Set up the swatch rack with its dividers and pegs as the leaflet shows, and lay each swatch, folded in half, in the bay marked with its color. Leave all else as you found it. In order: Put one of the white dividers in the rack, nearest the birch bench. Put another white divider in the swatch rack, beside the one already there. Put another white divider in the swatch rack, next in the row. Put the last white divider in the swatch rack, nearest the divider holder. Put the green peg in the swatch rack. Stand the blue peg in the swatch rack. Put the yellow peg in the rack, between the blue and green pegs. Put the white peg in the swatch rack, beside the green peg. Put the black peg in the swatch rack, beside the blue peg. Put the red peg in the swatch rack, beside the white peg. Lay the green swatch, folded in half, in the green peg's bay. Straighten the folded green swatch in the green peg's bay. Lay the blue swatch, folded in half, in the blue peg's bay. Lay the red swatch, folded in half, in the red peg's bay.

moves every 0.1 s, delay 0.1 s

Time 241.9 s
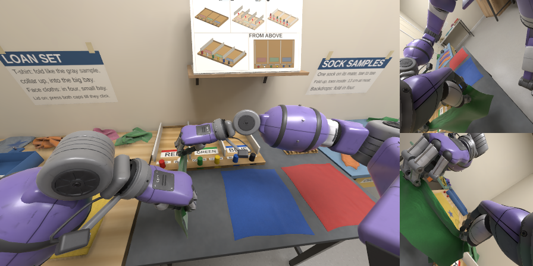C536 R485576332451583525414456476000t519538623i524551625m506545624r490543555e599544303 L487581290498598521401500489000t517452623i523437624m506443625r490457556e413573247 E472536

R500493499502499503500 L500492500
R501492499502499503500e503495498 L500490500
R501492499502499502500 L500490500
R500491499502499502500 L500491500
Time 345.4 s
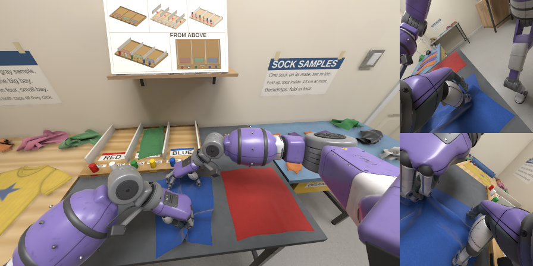C536 R483620326498600500400498496096t515492623i524606624m506607625r490540566e578560309 L484616290501600500400501496000t519450622i523435625m505449625r490457556e413584238 E472536

R500493500t500496500m500499500
R500495500
Rt500498500
hold
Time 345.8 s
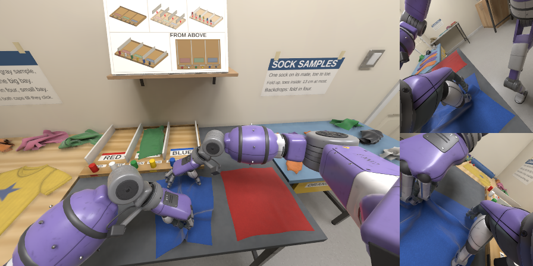C536 R483618326498600500400498496096t515488623i524606624m506606625r490540566e579559309 L484615290501600500400501496000t519450622i523435625m505449625r490457556e413584238 E472536

hold
R501499501499497500500t500503501i500495501m500497500
R501498503499495501500t500508501i500489501m500492500
R501498504500494501500t500512501i500486501m500488500
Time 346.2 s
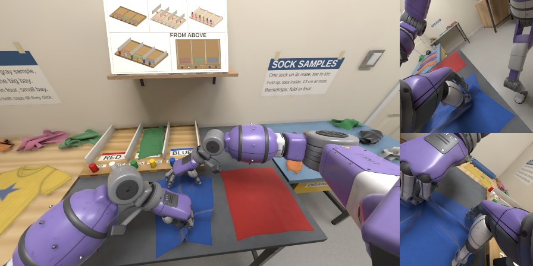C536 R483617326498600500400498493096t515489623i524602625m506604625r490540566e578559309 L484615290501600500400501496000t519450622i523435625m505449625r490457556e413584238 E472536

R502498503500494500500t500512500i500488500m500488500
Rt500511500i500496500m500488500
Rt499506500i500496500m500495500
Ri500499500m500499500
